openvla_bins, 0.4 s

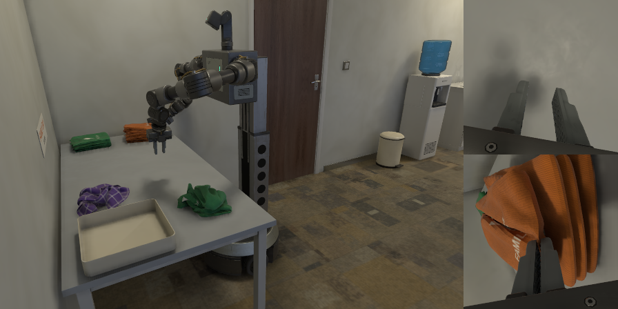R -541 -210 2204, -78 63 3, 58 70 42, 3. L -356 -18 1529, -11 82 56, 88 -18 43, 28. Base. Camera 1454, -2 -93 -36

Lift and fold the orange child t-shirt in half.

130 131 129 129 129 128 0 128 128 128 128 128 128 65 128 128 128
